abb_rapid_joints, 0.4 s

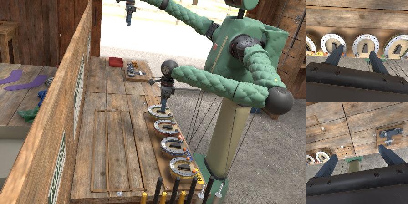R joints 111 51 -95 103 -75 98 -127, 755 -268 1370, 0 0 -100, 0 -100 0, 110. L joints 58 75 -64 122 -99 90 -147, 616 433 1082, 0 0 -100, -20 -98 0, 70. Torso joints 827. Base. Camera 977 1530 1664, -24 -86 -44, -97 19 15
T_ROB_R: MoveAbsJ [111.0,51.1,-95.1,103.2,-74.8,97.8,-127.4], vmax, fine, tool0;
T_ROB_R: g_MoveTo 110.0;
T_ROB_L: MoveAbsJ [58.3,75.1,-63.7,121.6,-99.2,89.7,-147.0], vmax, fine, tool0;
T_ROB_L: g_MoveTo 69.7;
Set_torso [826.6];
Set_base [0.0,0.0,0.0];

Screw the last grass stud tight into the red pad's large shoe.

Stop;
